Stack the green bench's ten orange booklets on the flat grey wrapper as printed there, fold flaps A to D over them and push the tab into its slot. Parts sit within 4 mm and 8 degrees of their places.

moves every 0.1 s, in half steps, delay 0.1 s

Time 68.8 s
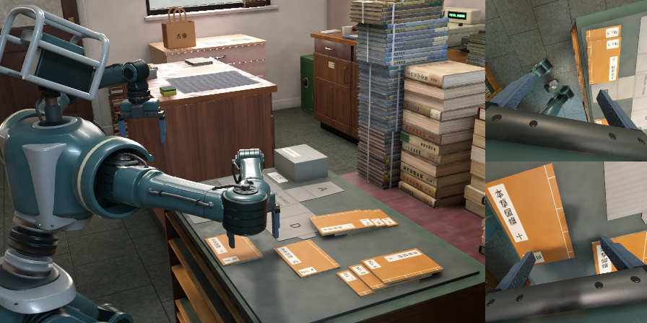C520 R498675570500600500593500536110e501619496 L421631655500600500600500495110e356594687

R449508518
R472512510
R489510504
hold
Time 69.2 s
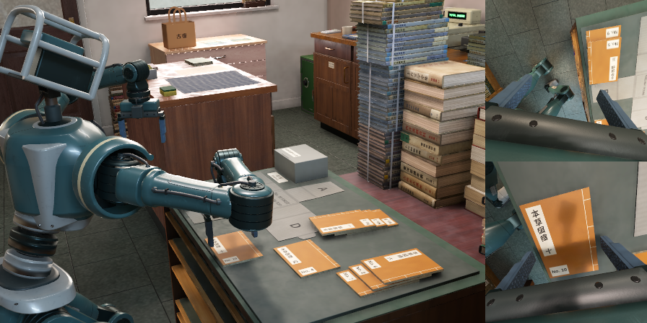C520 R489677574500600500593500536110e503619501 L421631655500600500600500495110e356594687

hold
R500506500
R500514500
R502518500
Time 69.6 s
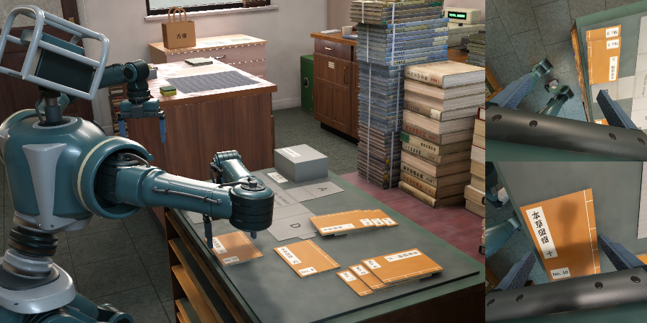C520 R489679574500600500593500536110e503620501 L421631655500600500600500495110e356594687

R502518500500498500500
R500516500
R500512500
hold
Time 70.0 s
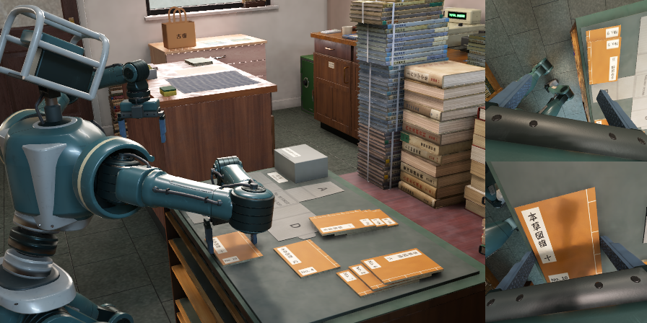C520 R489682574500600500593500537110e503621501 L421631655500600500600500495110e356594687

hold
R500500500500500500492
hold
hold
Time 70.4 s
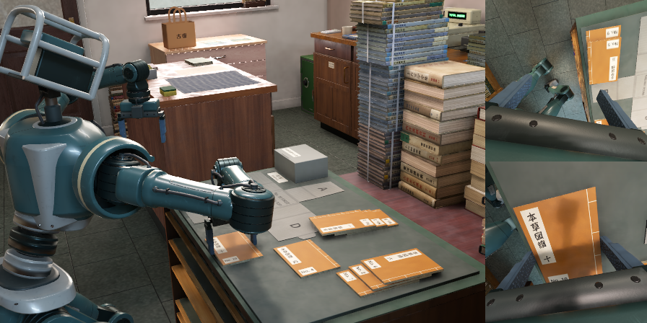C520 R489682574500600500593500537108e503621501 L421631655500600500600500495110e356594687

hold
hold
hold
R500486500
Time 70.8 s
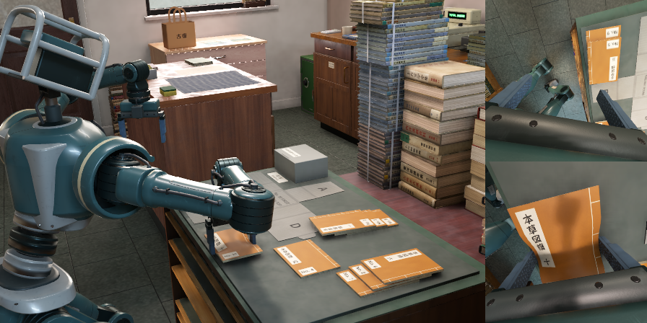C520 R489682574500600500593500537103e503621501 L421631655500600500600500495110e356594687

R501474504500504500500
R510468528500518498500
R520468556500532500500
R528478579500548500500
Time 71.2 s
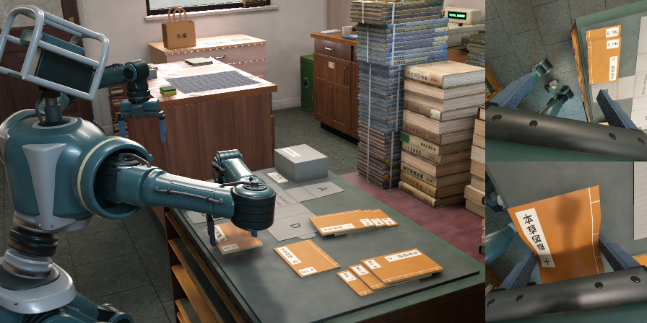C520 R491676580500600500597500525103e505620506 L421631655500600500600500495110e356594687

R534494594500558500500
R536500603500562498500
R536500603500562498500
R536500603500562498500e503502596
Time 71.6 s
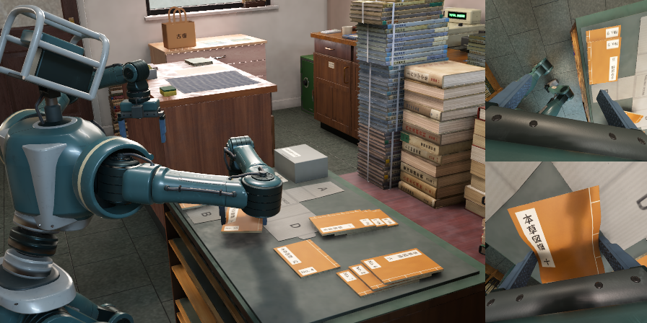C520 R498675601500600499598500480103e509623527 L421631655500600500600500495110e356594687

R536500603500564498500e497498597
R536500603500564498500
R538500605502562498500
R538500605502562498500
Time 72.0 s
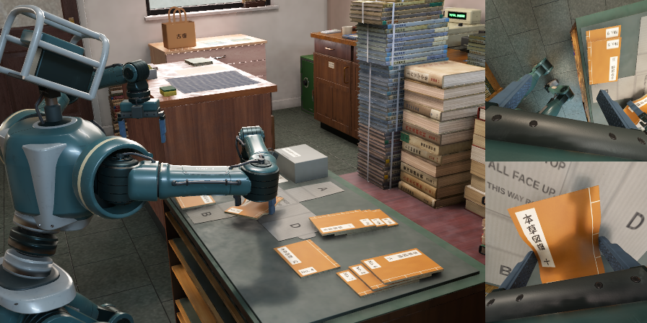C520 R506675623499600499578500438103e506623549 L421631655500600500600500495110e356594687

R537500601502562498500
R535500597500558498500
R531504584500550498500
R521510558502534498500
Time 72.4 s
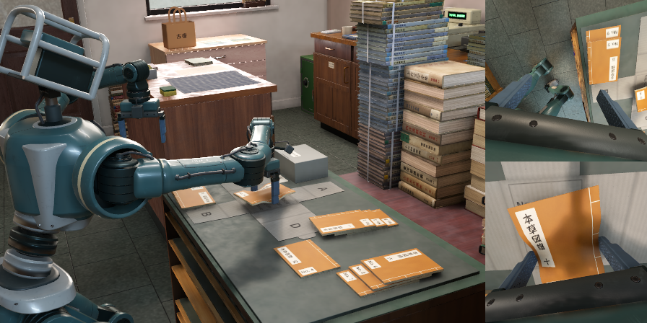C520 R513676643499600499545500411103e498622570 L421631655500600500600500495110e356594687

R513514530503520496500
R508512511
hold
hold
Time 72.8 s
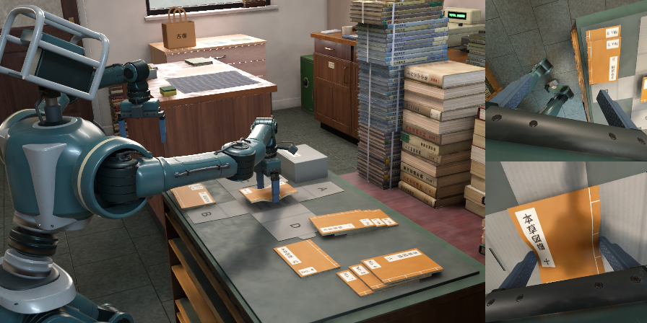C520 R515678647500600500537500407103e494622575 L421631655500600500600500495110e356594687

hold
hold
R498508498
R497514495500498500500
R497518495
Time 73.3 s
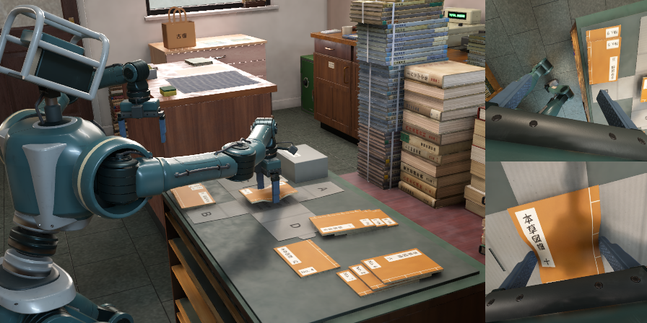C520 R514679647500600500538500407103e495623574 L421631655500600500600500495110e356594687

R498514500500500500507
R500508500
hold
hold
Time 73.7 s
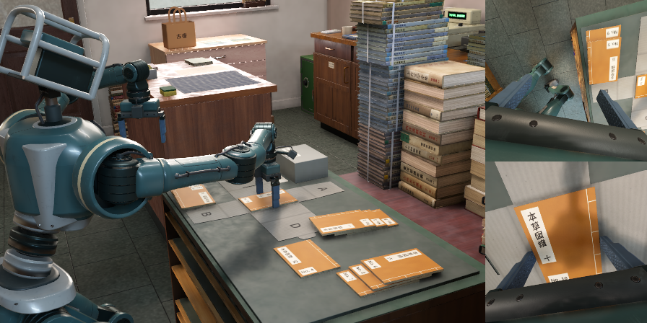C520 R514681647500600500538500407110e495624574 L421631655500600500600500495110e356594687

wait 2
R500490500
R498478498500498500500
R486460488500490500500
R472450471500478500500
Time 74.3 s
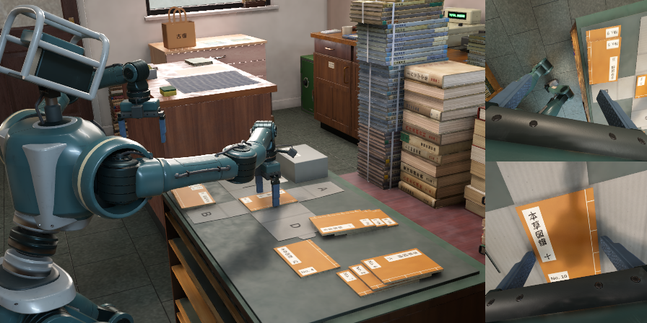C520 R514678646500600500539500408110e496622572 L421631655500600500600500495110e355594687

R455454452500464502500
R441464436500454502500
R434468431498450500500
R432466431498448500500
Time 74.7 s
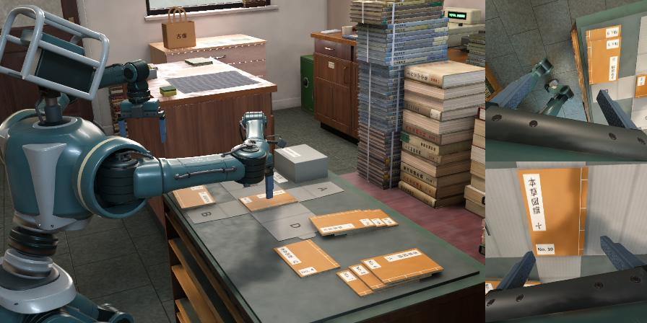C520 R503669635501600501563500422110e504620559 L421631655500600500600500495110e355594687

R432466431498448502500
R434466429500448502500
R434466429500448502500
R434468431498448502500
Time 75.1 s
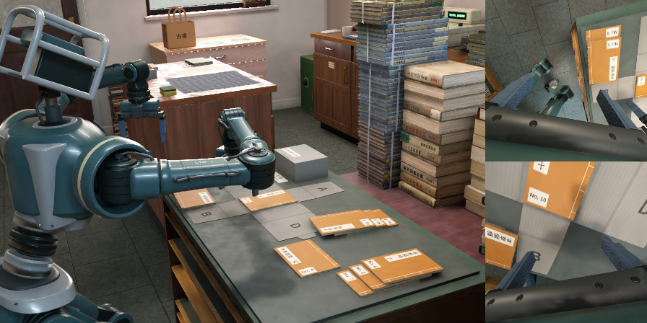C520 R489661621501600501588500452110e507617547 L421631655500600500600500495110e355594687

R439472438498452502500
R448478447498458502500
R463490462498472502500
R477500478500484502500
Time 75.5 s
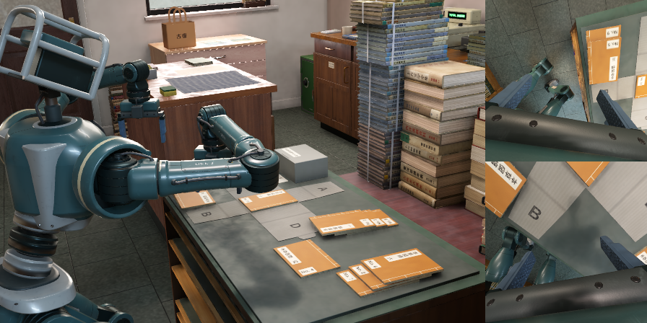C520 R477656608501600500598499483110e508616541 L421631655500600500600500495110e355594687

R489504490500492502500
hold
hold
B500500501
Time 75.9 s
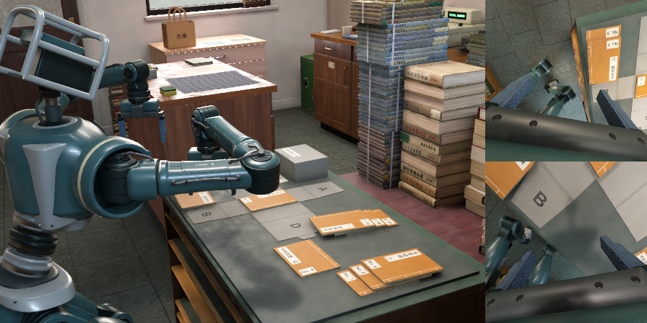C520 R475656606500600500599500488110e508616541 L421631655500600500600500495110e356594687

B502500508
B505501523
B509501539
B512502553
